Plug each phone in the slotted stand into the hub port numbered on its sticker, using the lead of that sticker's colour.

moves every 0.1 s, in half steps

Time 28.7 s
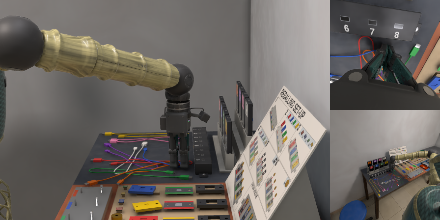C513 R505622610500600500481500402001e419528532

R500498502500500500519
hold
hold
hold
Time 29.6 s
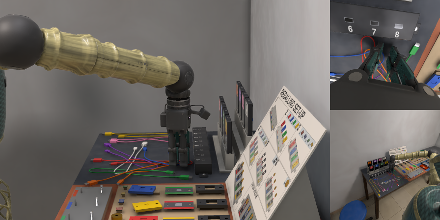C513 R505619611499600501479501402021e420527533

R499464545503526514500e528484525
R499470555504532518500
R499478555506532517500
R501480555507532515500
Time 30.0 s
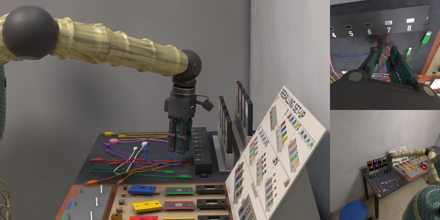C513 R505613622488599505458500409021e427523539

R499482555509532514500
R501486555511534516500
R501488553511534516500e520502518
R500490551511534514500e515506513
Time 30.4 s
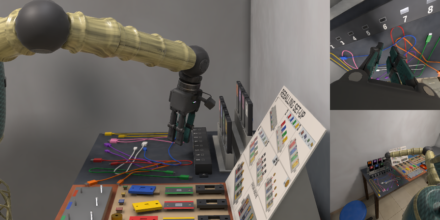C513 R505610633480597516436500423021e432521544

R500490551513532512500
R500492551515532511500
R500492551515534511500
R500494551516534509500
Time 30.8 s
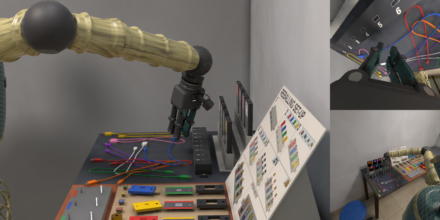C513 R505608645477592531419499441021e434522547

R500496549516532509500
R499496547516534509500e498518492
R499498547518534507500
R498500547517534505500
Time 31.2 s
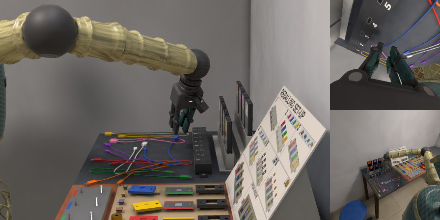C513 R506608655481586547407500463021e434524546

R498500547517534505521
R498500547519532504500
R495502546519532502500
R497506544518534500500
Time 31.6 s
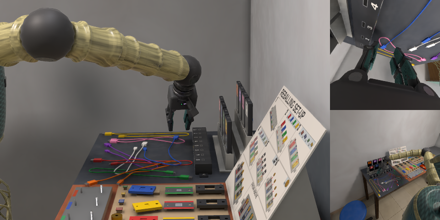C513 R505608665492579561401499488042e433526544

R497508544518534500500e491516487
R495510546520534498500
R495512546520534496500
R494512542518530496500
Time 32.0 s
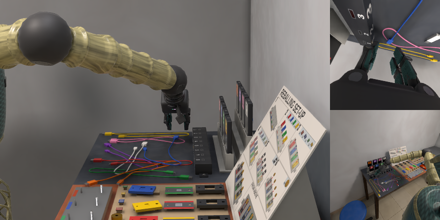C513 R505610675509570571401500513042e433527543

R493512536514526497500
R495512526509520496500
R495508517507512496500
R498504509504506499500
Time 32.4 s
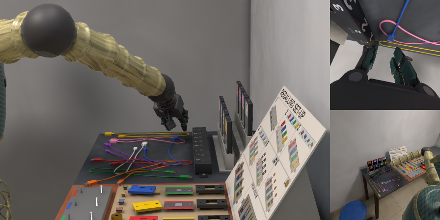C513 R504613681522563574404500528042e434523546

R499502504
hold
R498500502
hold
hold
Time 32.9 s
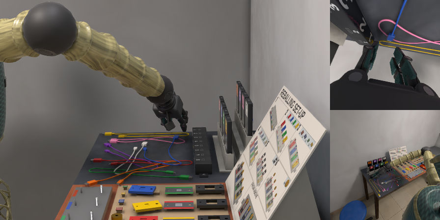C513 R504613682522563574404500529042e435523547

R498500500504500497481
R498502498507500496500
R495506495516498497500
R495510495519496494500
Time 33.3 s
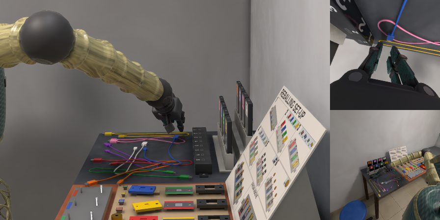C513 R503614682523558578404500528023e433530543

R494516493519496494500e474588462
R495518495517498494500e478580474
R497520496512500498500e484556481
R499518496506500499500e495530495
